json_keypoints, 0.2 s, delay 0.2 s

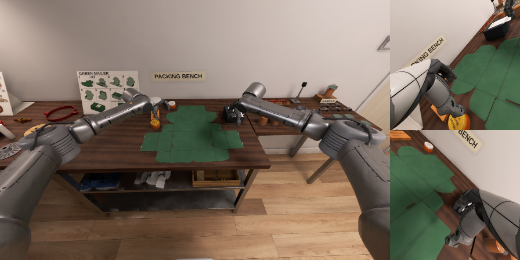R 795 -247 882, -8 -2 -100, 98 19 -9, 75, tips 11 6 134, 25 96 136, 6 97 135, -11 97 131. L 864 178 886, 19 -12 -97, -83 52 -23, 75, tips 11 -5 133, 25 -96 135, 6 -97 135, -11 -97 131. Base. Camera 142 -2 1384, 75 -2 -66, -3 -100 0
{"right": {"points": [805.4, -245.5, 1001.4, 749.1, -256.4, 885.8, 841.6, -238.5, 877.8], "thumb": [11.3, 5.9, 133.9], "index": [24.7, 96.5, 135.6], "middle": [6.4, 96.9, 135.3], "ring": [-11.2, 97.5, 131.3]}, "left": {"points": [841.3, 192.2, 1003.3, 825.2, 202.5, 875.7, 903.4, 153.5, 897.1], "thumb": [11.2, -5.5, 133.5], "index": [24.7, -96.2, 135.1], "middle": [6.4, -96.6, 135.3], "ring": [-11.2, -96.7, 131.2]}, "base": [0.0, 0.0, 0.000]}

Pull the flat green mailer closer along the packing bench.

{"right": {"points": [783.2, -223.6, 969.9, 725.8, -225.8, 854.5, 819.7, -222.1, 846.3], "thumb": [10.9, 5.6, 133.9], "index": [24.7, 97.0, 135.6], "middle": [6.4, 97.5, 135.3], "ring": [-11.3, 97.4, 131.3]}, "left": {"points": [836.4, 191.5, 962.4, 820.2, 201.9, 834.8, 898.5, 152.8, 856.2], "thumb": [10.8, -5.3, 133.4], "index": [24.8, -96.8, 135.6], "middle": [6.4, -97.3, 135.3], "ring": [-11.2, -96.6, 131.2]}}
